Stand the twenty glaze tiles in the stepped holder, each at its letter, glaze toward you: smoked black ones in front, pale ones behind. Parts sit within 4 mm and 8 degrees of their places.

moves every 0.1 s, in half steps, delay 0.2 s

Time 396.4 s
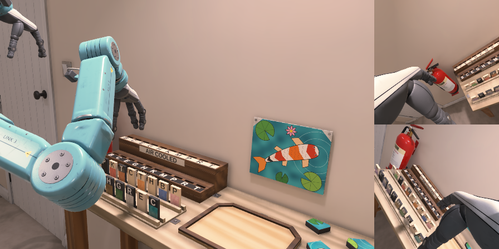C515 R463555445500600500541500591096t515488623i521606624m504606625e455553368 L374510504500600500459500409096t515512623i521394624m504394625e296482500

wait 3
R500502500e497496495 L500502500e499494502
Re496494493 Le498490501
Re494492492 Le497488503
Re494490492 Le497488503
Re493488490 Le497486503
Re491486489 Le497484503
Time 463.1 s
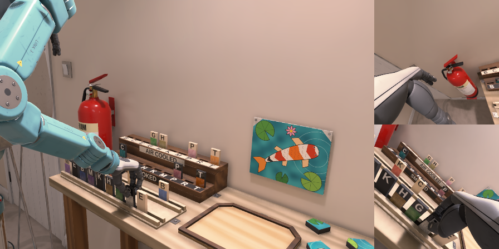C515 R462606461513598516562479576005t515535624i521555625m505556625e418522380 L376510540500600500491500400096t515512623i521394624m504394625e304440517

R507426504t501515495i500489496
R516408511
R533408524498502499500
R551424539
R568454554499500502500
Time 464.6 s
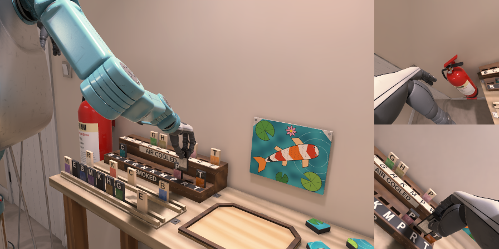C515 R503588492512598514563482575004t515536624i522555625m504555625e468521399 L376510540500600500491500400096t515512623i521394624m504394625e304440517

hold
R498500499
hold
hold
R499502502
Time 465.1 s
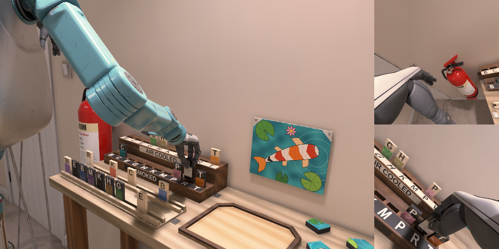C515 R506596494512598514563482575004t515536624i522555625m504555625e467525404 L376510540500600500491500400096t515512623i521394624m504394625e304440517

R501506502
R501510502
R500512500498502499500
R501512498
R500512500
R500512500
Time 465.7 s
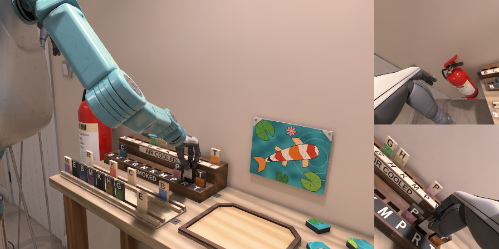C515 R506599494512598513564482575004t515536624i522555625m504555625e466527405 L376510540500600500491500400096t515512623i521394624m504394625e304440517

R500512500
R500512500
R500510500
R500510500
R500512500
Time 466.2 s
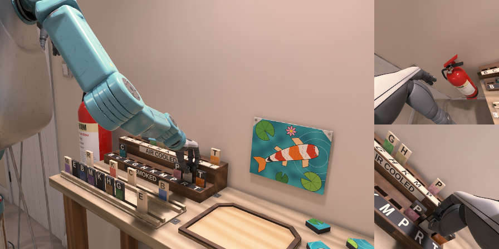C515 R506602494512598513564482575004t515536624i522555625m504555625e465529406 L376510540500600500491500400096t515512623i521394624m504394625e304440517

R500510500
hold
hold
R499502498t501511496i499493497m500496498
R499502498t500503499i500498499m500499499
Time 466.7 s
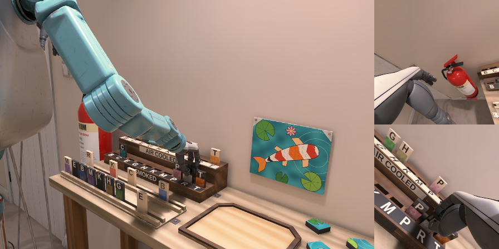C515 R506604494512598513564482575004t515536624i522555625m504555625e465530407 L376510540500600500491500400096t515512623i521394624m504394625e304440517

Rt500499500i500501500m500501500
R499498498t500499500i500501500m500501500
R500478500t500498500i500502500m500502500e515482492
R501452498t500498500i500502500m500503500
R492428492t500495500i500507500m500507500
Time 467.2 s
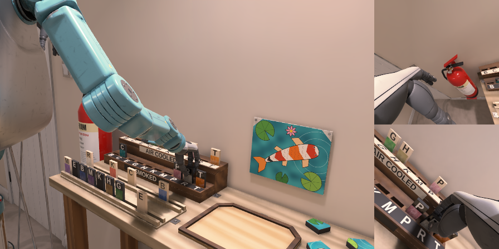C515 R506603494512598513564482575007t515534624i522557625m504557626e465529406 L376510540500600500491500400096t515512623i521394624m504394625e304440517

R480422476502500501500
R459446453502498499500t500498500
R443482430i499502500
R433514419502500499500
R435534420502500499500
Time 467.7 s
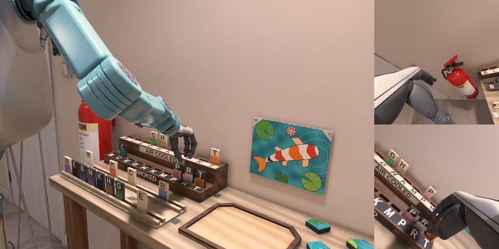C515 R498588485513598514563481575019t515530624i522564625m504564625e462520392 L376510540500600500491500400096t515512623i521394624m504394625e304440517

R447548437
R462550458502498501500
R481534478
R494512492500500500500
hold
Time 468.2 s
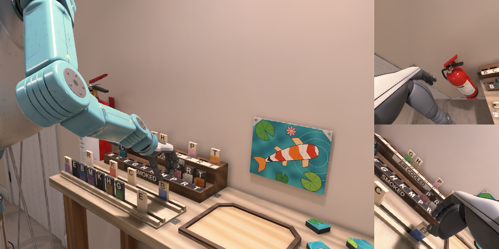C515 R486598470513598516562479575019t515530624i521564625m504564625e444522384 L376510540500600500491500400096t515512623i521394624m504394625e304440517

hold
hold
R502520501t500505500i500496500m500495500
R502538501500498500500
R500542500i500496500m500494500
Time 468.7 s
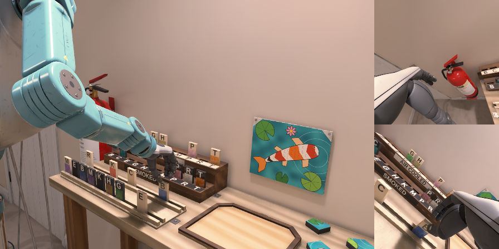C515 R486599470513598516562479575017t515531624i521563625m504563626e443523384 L376510540500600500491500400096t515512623i521394624m504394625e304440517

R500534500t500504500i500495500m500494500
R499520502m500494500
R498508499t500499500i500495500m500497499
Ri500495500m500500499
Rt501505499i500498499m500497499
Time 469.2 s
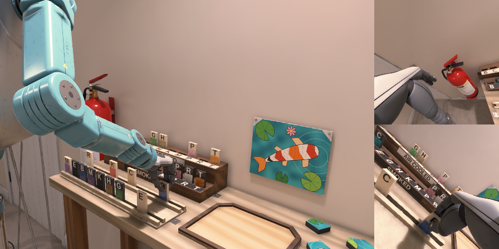C515 R486606470513598516562479576006t515535625i521557626m504556626e441527387 L376510540500600500491500400096t515512623i521394624m504394625e304440517

Rt501513497i500496498m500496499
R502496501t502519494i499492496m500493498
R502476501i499490496m500493497
R501452502t502517494i499489496m501492496e522470479
R498424506
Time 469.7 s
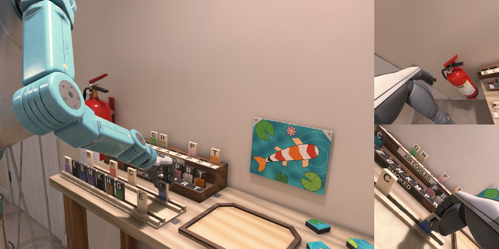C515 R486605470513598516562479576004t515537624i521556625m504555626e442526386 L376510540500600500491500400096t515512623i521394624m504394625e304440517

R494404513t501517494
R485402531
R477414552
R469440574
R460468591499500502500e529552560
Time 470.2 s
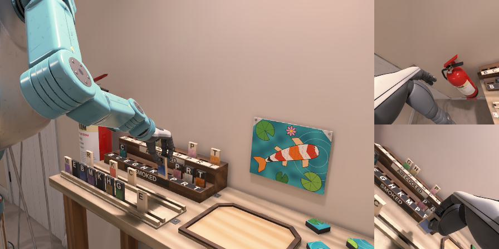C515 R483582477513598516562479576003t516536624i521556625m505555625e450517382 L376510540500600500491500400096t515512623i521394624m504394625e304440517

R457484600e524566577
R457488602e515570589
R457490602e506570597
R455490602e498564603
R455490602e491556607
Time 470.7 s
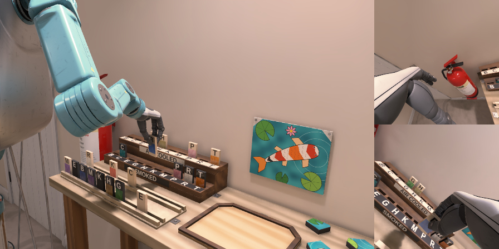C515 R473577502513598516562480576003t516536624i521556625m505555625e454534402 L376510540500600500491500400096t515512623i521394624m504394625e304441517

R455490602e486548610
R455490600499500502500
R457490600
R455490602
R455488602500500500500
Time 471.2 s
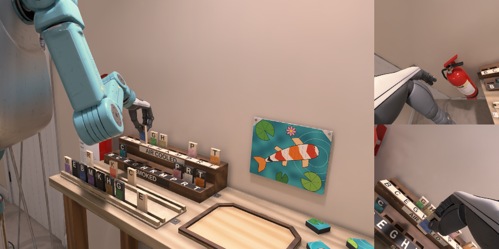C515 R461575528512598515563481576003t516536624i521556625m505555625e450546431 L376510540500600500491500400096t515512623i521394624m504394625e304440517

R455488600
R457490600
R457490600
R455494600e480476600
R457510596e495466592
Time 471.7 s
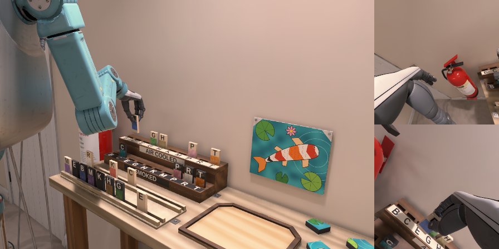C515 R449572555512598514563481576003t516536624i521555625m505555625e440547459 L376510540500600500491500400096t515512623i521394624m504394625e304440517

R464530583499500502500e501464579
R477550554e502474551
R491558526e510486524
R498540506502500501500e513494506
hold
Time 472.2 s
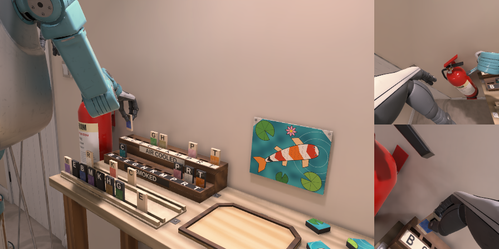C515 R441581573512598513563482576003t516536624i521555625m505555625e440539477 L376510540500600500491500400096t515512623i521394624m504394625e304440517

R501502498
hold
hold
R500502500498496499500
R502506501498492501500t500517494i500490496
R502510501496490501500
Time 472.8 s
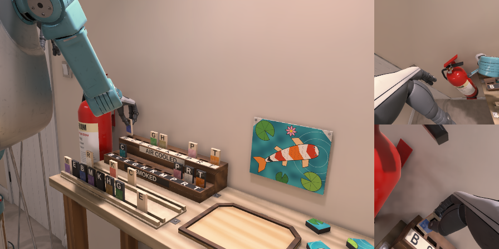C515 R441583573512598514563482576003t516536624i521555625m505555625e441539477 L376510540500600500491500400096t515512623i521394624m504394625e304440517

R502512501496490499500
R499512502498494499500
R500512500
R500512500
R500512500
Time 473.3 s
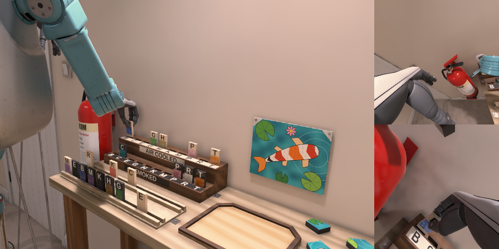C515 R442585573511599512557484580003t515536624i521555625m505555625e442539476 L376510540500600500491500400096t515512623i521394624m504394625e304440517

R498512499
R498510499
R500512500
R500512500
R500510500
